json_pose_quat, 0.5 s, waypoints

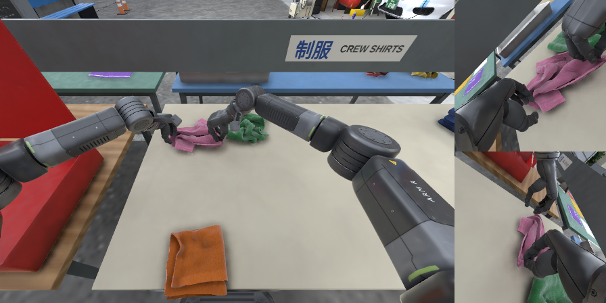R 597 35 872, 7 0 -100, 30 95 2, 0, tips 13 38 124, 22 51 126, 8 51 125, -13 47 122, -28 49 109. L 591 214 880, 4 0 -100, -99 12 -4, 25, tips 16 -29 123, 21 -68 125, 4 -71 125, -12 -72 121, -28 -74 109. Base. Head 0 45. Camera 105 1 1354, 66 0 -75, 0 -100 0
{"right": {"position": [0.597, 0.035, 0.872], "rotation": [0.034, 0.154, 0.988, 0.003], "gripper": 0.000, "thumb": [0.013, 0.038, 0.124], "index": [0.022, 0.051, 0.126], "middle": [0.008, 0.051, 0.125], "ring": [-0.013, 0.047, 0.122], "little": [-0.028, 0.049, 0.109]}, "left": {"position": [0.591, 0.214, 0.880], "rotation": [0.013, -0.663, 0.749, -0.013], "gripper": 0.025, "thumb": [0.016, -0.029, 0.123], "index": [0.021, -0.068, 0.125], "middle": [0.004, -0.071, 0.125], "ring": [-0.012, -0.072, 0.121], "little": [-0.028, -0.074, 0.109]}, "base": [0.000, 0.000, 0.000], "head": [0.000, 0.786]}

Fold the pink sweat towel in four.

{"right": {"thumb": [0.021, 0.082, 0.098], "index": [0.018, 0.026, 0.112], "middle": [0.005, 0.038, 0.118]}, "left": {"position": [0.596, 0.173, 0.850], "rotation": [0.022, -0.646, 0.763, -0.023], "gripper": 0.034, "thumb": [0.015, -0.022, 0.125], "index": [0.021, -0.071, 0.125], "middle": [0.004, -0.072, 0.125]}}
